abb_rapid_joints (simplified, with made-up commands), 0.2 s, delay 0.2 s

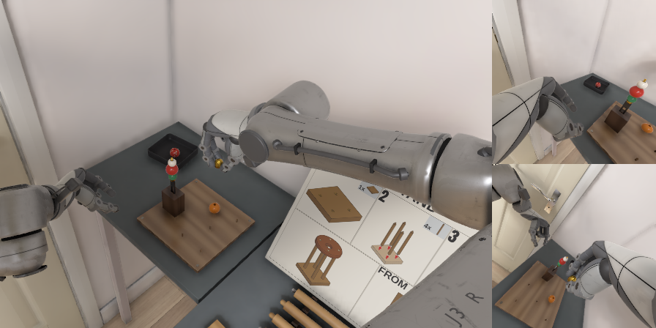R joints 87 58 -93 111 88 -25 -1, 650 -68 236, 13 11 -99, 30 94 14, 7, tips 17 39 134, 27 63 135, 6 62 135, -11 47 60. L joints 13 32 -46 120 -15 -75 118, 584 153 89, 47 -47 -74, -71 -70 0, 15, tips 15 -29 134, 16 -73 136, 7 -47 80, -11 -43 71. Torso joints 783. Base. Camera 128 -263 737, 72 20 -67, 35 -93 10
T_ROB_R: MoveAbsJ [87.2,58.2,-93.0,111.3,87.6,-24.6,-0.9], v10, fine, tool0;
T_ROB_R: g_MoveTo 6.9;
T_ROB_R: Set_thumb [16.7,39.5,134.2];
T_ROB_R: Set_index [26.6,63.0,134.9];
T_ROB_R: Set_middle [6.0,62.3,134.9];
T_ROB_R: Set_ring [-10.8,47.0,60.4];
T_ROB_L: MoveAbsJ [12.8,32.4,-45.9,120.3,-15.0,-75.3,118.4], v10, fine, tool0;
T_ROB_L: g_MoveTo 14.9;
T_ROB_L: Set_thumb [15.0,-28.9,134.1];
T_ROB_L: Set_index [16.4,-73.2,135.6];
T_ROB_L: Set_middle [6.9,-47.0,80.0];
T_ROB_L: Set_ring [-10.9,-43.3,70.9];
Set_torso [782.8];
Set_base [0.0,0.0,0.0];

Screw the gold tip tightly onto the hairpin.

T_ROB_R: MoveAbsJ [91.9,41.4,-92.8,97.0,96.0,-33.2,0.0], v400, fine, tool0;
T_ROB_R: g_MoveTo 0.0;
T_ROB_R: Set_thumb [16.7,46.5,131.3];
T_ROB_R: Set_index [24.4,58.2,133.2];
T_ROB_R: Set_middle [7.0,60.3,133.9];
T_ROB_R: Set_ring [-10.8,47.1,60.4];
T_ROB_L: MoveAbsJ [13.0,32.4,-45.8,120.8,-14.7,-75.8,118.2], v10, fine, tool0;
T_ROB_L: g_MoveTo 15.3;
T_ROB_L: Set_thumb [14.9,-29.1,134.1];
T_ROB_L: Set_index [16.2,-73.6,135.5];
T_ROB_L: Set_middle [6.9,-47.2,79.7];
T_ROB_L: Set_ring [-10.9,-43.3,71.0];
Set_torso [780.0];
Set_base [0.0,0.1,0.0];
